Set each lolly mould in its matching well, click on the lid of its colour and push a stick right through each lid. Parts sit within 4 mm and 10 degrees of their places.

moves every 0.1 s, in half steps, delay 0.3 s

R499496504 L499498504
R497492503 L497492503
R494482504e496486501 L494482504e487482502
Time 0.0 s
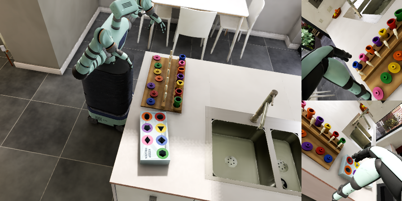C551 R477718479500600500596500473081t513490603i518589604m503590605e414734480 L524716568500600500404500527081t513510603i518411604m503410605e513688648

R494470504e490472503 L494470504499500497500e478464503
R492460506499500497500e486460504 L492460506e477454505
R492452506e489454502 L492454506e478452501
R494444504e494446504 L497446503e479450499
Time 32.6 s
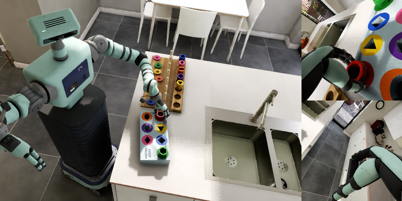C551 R421668316500600500589500455081t513490603i518589604m503590605e352678335 L535774439500600501416499554054t513494605i520428605m506428605e501741524

hold
L499478504
L501446504
L504420512
L510406527
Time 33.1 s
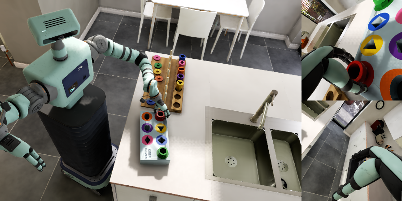C551 R421668316500600500589500455081t513490603i518589604m503590605e352678335 L534773439499600501416499554060t513497605i520424605m506425605e501741524

L521408545
L533424566500498500500
L541444584e488464559
L546466594500498500500e476480564
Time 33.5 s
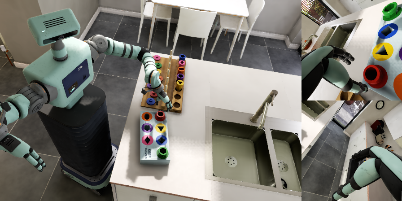C551 R421668316500600500589500455081t513490603i518589604m503590605e352678335 L536756442500600501416499554060t513497605i520424605m506425605e505733525

L550480597
L549490599500498500500
L550496597500496500500
L550496597
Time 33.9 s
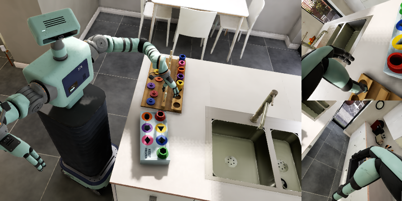C551 R421668316500600500589500455081t513490603i518589604m503590605e351678335 L546746460500600500415500553060t513497605i520424605m506425605e503725538

L548498596501498498500
L546504594501498498500e475500532
L545514587
L539526579500498500500
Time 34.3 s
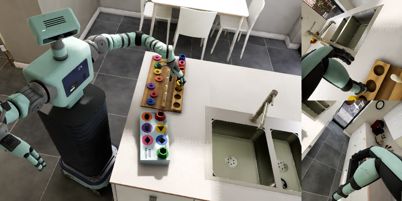C551 R421668316500600500589500455081t513490603i518589604m503590605e351678335 L557745481500600500414500552060t513497605i520424605m506425605e496721550

L534536567
L525550551
L516558535503498499500
L507558522
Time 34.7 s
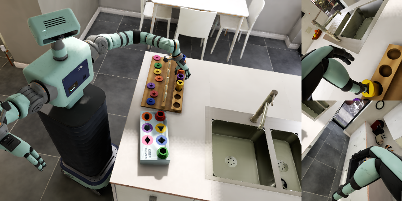C551 R421668316500600500589500455081t513490603i518589604m503590605e352678335 L567750499500600499414500551060t513497605i520424605m506425605e491721556

L501544509
L499518504
L497502501
hold
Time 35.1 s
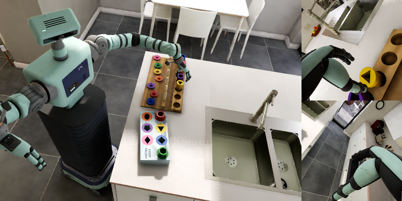C551 R421668316500600500589500455081t513490603i518589604m503590605e352678335 L571762506500600500413500550060t513497605i520424605m506425605e489727556

hold
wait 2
L498494499
hold
hold
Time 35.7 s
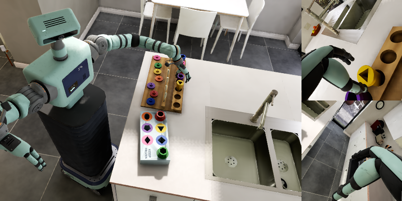C551 R421668316500600500589500455081t513490603i518589604m503590605e352678335 L571764506500600500413500550060t513497605i520424605m506425605e488729556

hold
L494516500
L492536497
L494542498
L497538501
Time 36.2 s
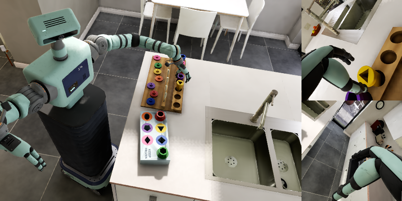C551 R421668316500600500589500455081t513490603i518589604m503590605e352678335 L571764506500600500413500550060t513497605i520424605m506425605e489728556

L497522501
L497504501
hold
hold
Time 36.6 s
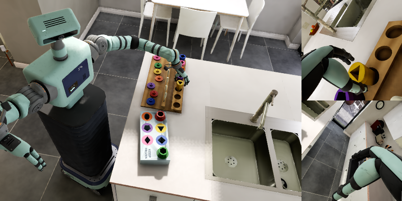C551 R421668316500600500589500455081t513490603i518589604m503590605e352678335 L570773506500600500413500550060t513497605i520424605m506425605e487733555

Lt500495500i500506500m500505500
hold
Li500506500m500505500
Lt500496500i500505500m500505500
Lt500496500i500505500m500505500
